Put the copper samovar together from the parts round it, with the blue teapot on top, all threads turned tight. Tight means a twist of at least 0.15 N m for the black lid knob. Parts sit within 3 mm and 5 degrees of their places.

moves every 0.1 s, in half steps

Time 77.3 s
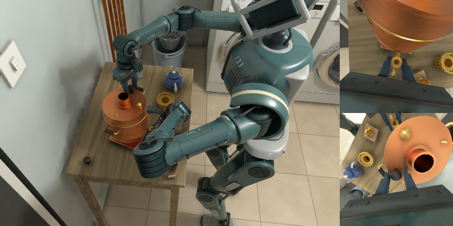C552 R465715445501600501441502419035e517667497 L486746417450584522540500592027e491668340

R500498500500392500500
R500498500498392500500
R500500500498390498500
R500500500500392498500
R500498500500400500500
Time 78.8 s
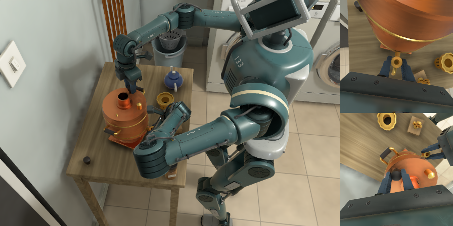C552 R465715444501600501562500422027e517665497 L486746417450584522540500592027e491668340

hold
R500500500500506500500
R500502500500540500506
R500504500500574500500
R500506502500590500500
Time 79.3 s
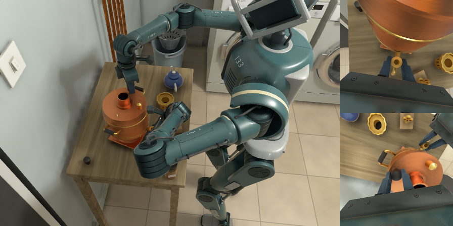C552 R465715444502600501530501405026e517665497 L486746417450584522540500592027e491668340

R500506502500588502500e498510500
R500508502500556500500
R500508502500522500500
hold
hold
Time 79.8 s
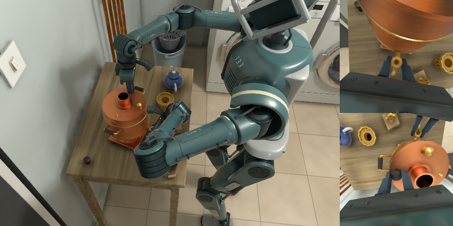C552 R465715444501600501496501400026e517666497 L486746417450584522540500592027e491668340

R500508502502532500500
R500508502502562500500
R498508502500576500500
R496508502500580502500
R498508502500580500500
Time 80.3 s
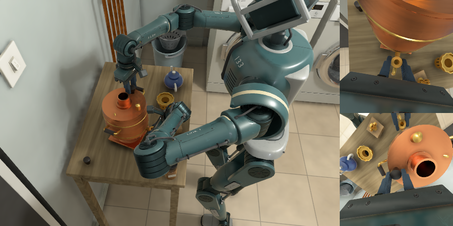C552 R466715444501600501443502418027e517666497 L486746417450584522540500592027e491668340

R498508502502572500500
R498506500500548500500
hold
R496506498500506502500
hold
hold
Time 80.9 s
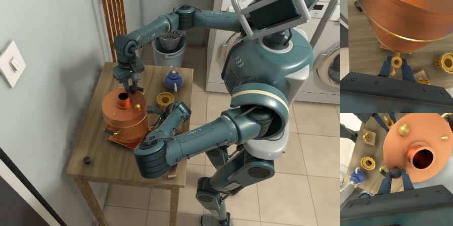C552 R466715445502600501423502437027e517667497 L486746417450584522540500592027e491668340

R496506496500502502517
hold
hold
hold
hold
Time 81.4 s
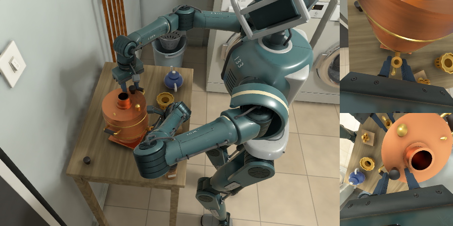C552 R465716444501600501422502437044e517667497 L486746417450584522540500592027e491668340

R500500502
hold
hold
hold
R500498500500546500500 L500500502500500500515
R500496500500592500500
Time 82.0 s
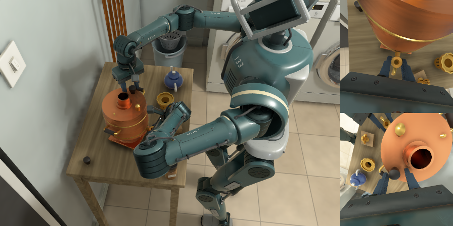C552 R465716445501600501414502448044e517667497 L486746417450584522540500592028e491668340

R500496500500610500500e500508498
R500496500500610500500
R500496500502612500500
R500496500502610500500 L500498498
R500496500500610500500 L504486498
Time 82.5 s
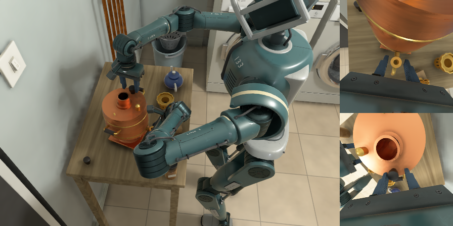C552 R465714445502600502411501546044e517668496 L486746417450584522540500592042e491668340

R500496500500612502500 L506470494
R500496500502610502500 L509452482500498498500
R500494500502604500500e502508498 L509440464500492496500
R500484500500566500500 L496450436502482490500
R502470498500524500500 L483466409502474486500
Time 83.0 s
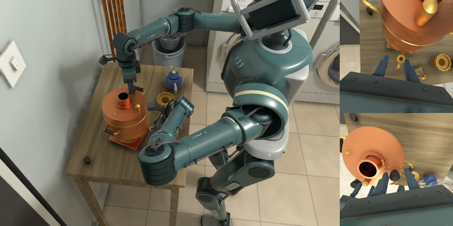C552 R465712445501600501482499598044e517669496 L487734408452586519533498594042e497660330

R508448490500506504500 L475478399502470484500
R521438477502506508497 L469482401503468482500
R539456455502512514497 L459484413503468482500
R556482434501520520500e500474496 L446488424502468484500
R564498426503524524500 L430492440500468484500
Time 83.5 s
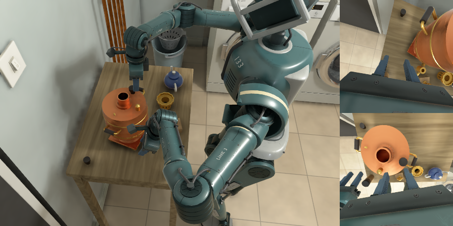C552 R473701435491600503493497600041e517662495 L477729384462592509504491600042e517659309

R564506428503524524500 L419494456500468484500e490484508
R558520432501524526500 L409498471503466482500e467480527
R548532441501526526500 L400502485503466482500e451484543
R537552455501526526500 L400512497502468484500e438486560
R525570469501526526500 L404522507502468484500
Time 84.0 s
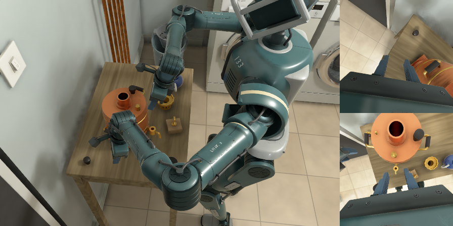C552 R487708418468594510517495598041e516662486 L452729377477597502472491596042e507655318

R513586482501526526500 L407532517500468484500
R504594492501524524500 L415540527500468484500
R500594498501522522500 L421552536502468484500
R498582500501518518500 L427558542502468486500
R496558500500510510500 L439556542502472488500
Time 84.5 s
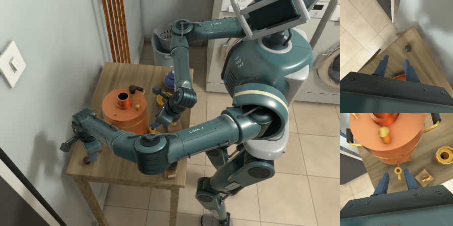C552 R489732416451585521538499593041e516673478 L429741385493600500444496583042e490662343

R494536502500504504500 L449552538500476488500
R496522502 L459552531500482492500
L473554521500488496500
L486548512500492498500
L494532504
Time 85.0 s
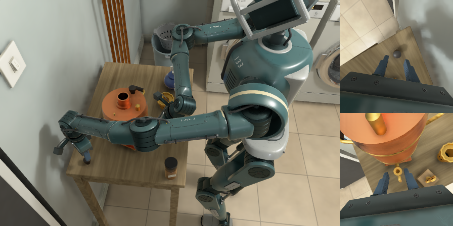C552 R488737416450584522540500592041e517676477 L420755392501600501432500573042e486677366

L498514500
hold
hold
hold
L498512500
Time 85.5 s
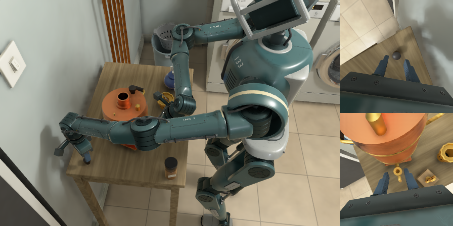C552 R488737416450584522539500592041e517676477 L420757392500600500431500573042e486678367

L498524500
L500536502
L500538500
L500534500
L500524500
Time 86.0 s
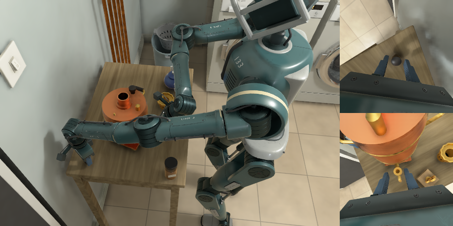C552 R488737416450584522539500592041e517676477 L420766392500600500431500573042e488685374

L500516500
L500512502
L500508500
hold
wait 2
L500500500500500500496
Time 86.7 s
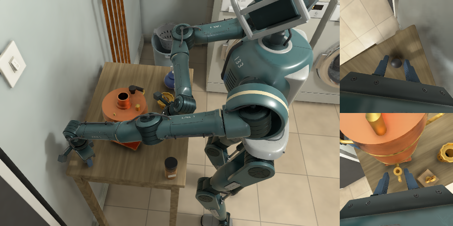C552 R488737416450584522539500592041e517676477 L420768393500600500431500573042e489688378

hold
L500500500500500500496
L500500500500500500496
hold
L500500500500500500496
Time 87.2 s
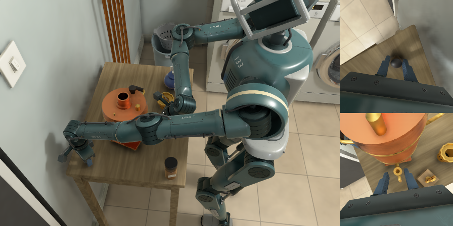C552 R488737416450584522539500592041e517676477 L420768393500600500431500573034e489688378

hold
L500500500500500500496
hold
L500500500500500500496
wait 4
L500486500
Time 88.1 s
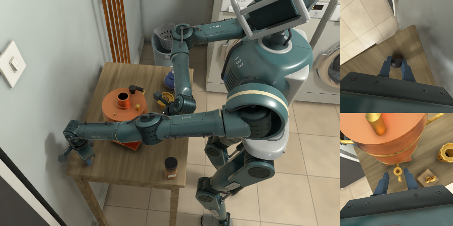C552 R488737416450584522539500592041e517676477 L420768393500600500431500573027e489688378

L500468500
L500446500500498500500e485450454
L506428502500492498500e487436452
L512414506500482498500
L518412509500472500500
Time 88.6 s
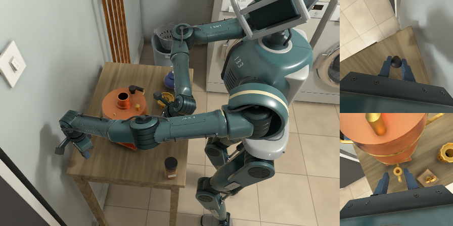C552 R488737416450584522539500592041e517676477 L421752393500600500427500568027e486674365

L520412513500466500500
L522416513500464500500
L522420515500464498500e505448478
L520420515502462498500e509446480
L520420515500462500500e508450484
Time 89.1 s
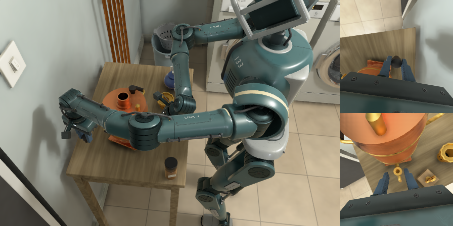C552 R488737416450584522539500592041e517676477 L426729397500600501408500540027e487658356

L522420513500464500500e508456484
L522422515500464498500e510458490
L522424515500464498500e510456494
L526430517500464500500e510458494
L531436519500464500500
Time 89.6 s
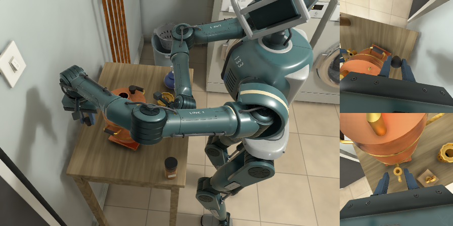C552 R488737416450584522539500592041e517676477 L432708401500600500400500507027e489646353

L535444523500464500500
L541454527500464500500
L551472534500464498500
L559486540502464498500
L557506538502468500500e506482498
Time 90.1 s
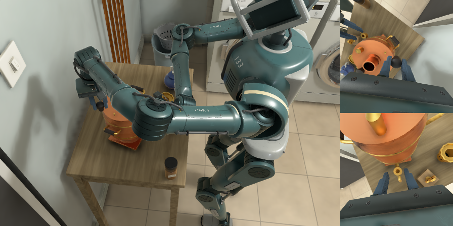C552 R488737416450584522539500592041e517676477 L445698409501600500404501473027e492639351

L549520532500474500500
L529524519500484500500
L512520508
L502516502
L500510500
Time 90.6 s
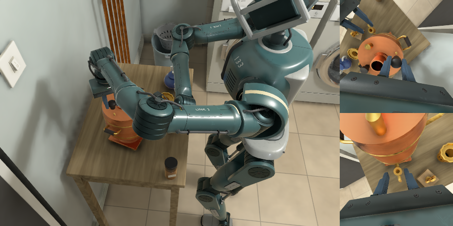C552 R488737416450584522539500592041e517676477 L452703414500600501408500461027e492638351

L500506500
hold
hold
hold
L500514498
L500526498500498498500
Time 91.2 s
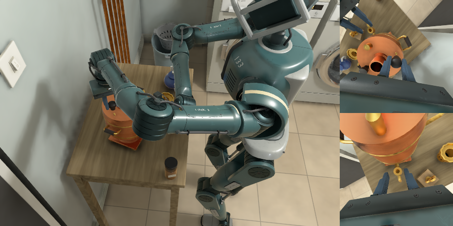C552 R488737416450584522539500592041e517676477 L452705414500600501408500461027e492639351

L500526498
L500518500
L500514500
L500512500
L500512500
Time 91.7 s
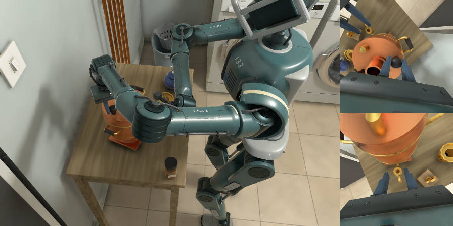C552 R488737416450584522539500592041e517676477 L452710413501600501408501460027e491642351

L500512500
hold
hold
hold
hold
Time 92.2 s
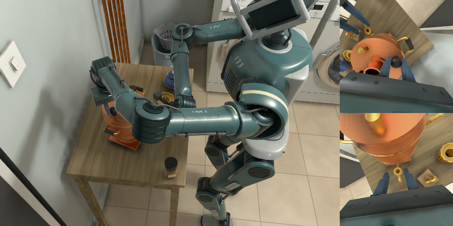C552 R488737416450584522539500592041e517676477 L452712413501600501408501460027e491643351

R498508502 L500504500
R494518504500502500500 L500508500500508500500
R492526506 L500510500500546500500e498502504
R492528504 L502512498500588500500e498508498
R490528506 L502512498500608500500e496514498
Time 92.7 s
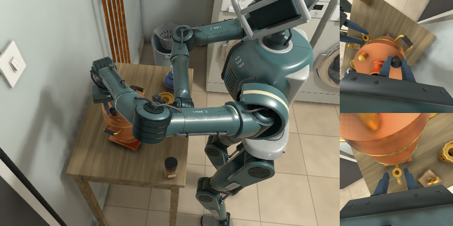C552 R487742417450584522540500592041e517678477 L452712413500600501400500493027e491643350

R490528506500502500500 L504512498498610500500e496518496
R492526504 L504512498498612500500e498516494
R494520502 L506512498500612498500e498514494
R496512502 L506512496498612498500e498514494
R498504500502500498496 L506512496498612498500e498514496
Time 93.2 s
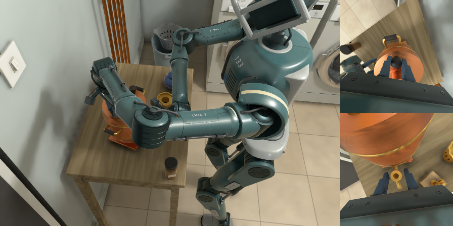C552 R485748418450584523541500591041e518681477 L452712413500600501442499582027e490646349

R500500500 L506512496498612498500e500514492
R500498498500500500496 L506512496498612498500e500514492
R500500500 L506512496498612498500e498514496
R500500500500500500496 L508512496498612498500e498514496
L508512494498612498500e498514496
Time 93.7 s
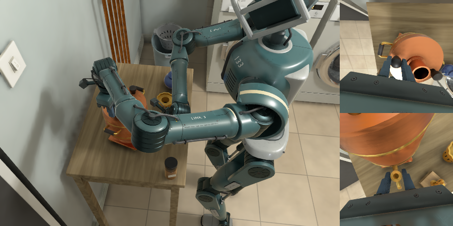C552 R485748418451584523541499591030e518681477 L453712413500600501541499591027e490649348

R500500500500500500496 L506512494498604498500e500508496
L506512496498566498500e500506498
R500500500500500500496 Le500506498
L504512494498506498500
hold
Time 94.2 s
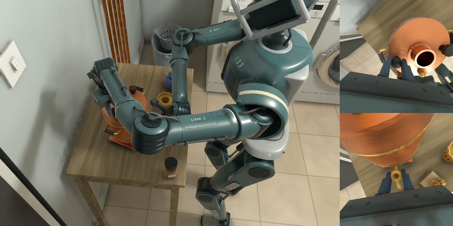C552 R485748418451584523541499591027e518681477 L453712413500600501579499561027e490650348

hold
L504512494498500500510
L504512496498500500508
hold
hold
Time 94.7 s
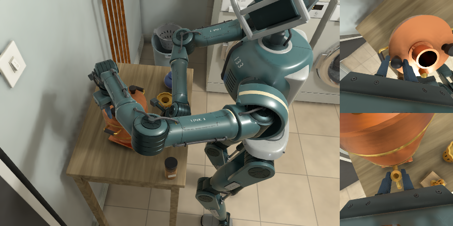C552 R485748418451584523541499591027e517681477 L454714413500600501580500560035e490650347

L500498500500492498500
L500498498500454498500
L500500500500414500500
L500500500500394502500e502486502
L500500500500390500500
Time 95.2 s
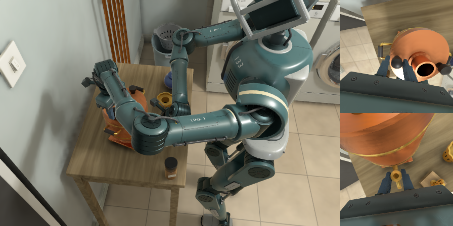C552 R485748418451584523541499591027e518681477 L454714413500600501538499593035e490649348

L500498500500388500500
L502500500498388500500e502490502
L500498500498390500500
L500498500500388500500e502486504
L500500500500390500500
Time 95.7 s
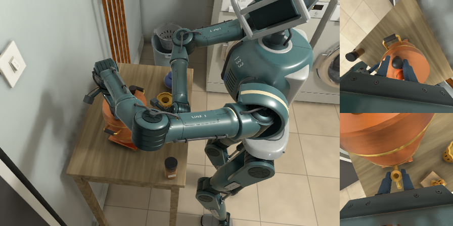C552 R485748418451584523541499591027e518681477 L454713413501600500439500579035e491646348

L500500500500390500500
L500500500500390500500e502488504
L500498500500388500500
L500498500500390500500e504484504
L500498500500390500500
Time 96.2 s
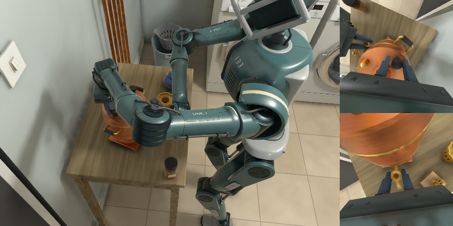C552 R485748418451584523541499591027e518681477 L454713413501600500401501487035e491643349

L500500500500390500500
L500500500500388500500e502484508
L500500500500390500500
L500498500500390500500
L500498500500390500500e504482508
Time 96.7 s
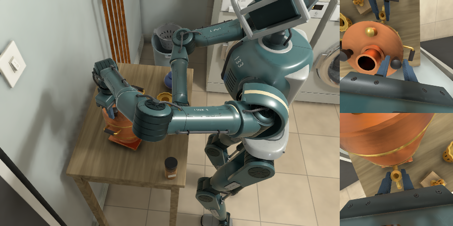C552 R485748418451584523541499591027e518681477 L454713413501600501460501408035e492640351

L500498500500390500500
L500498500500390500500
L500500500500390500500e500500502
L500500500500390500500
L500500500500390500500
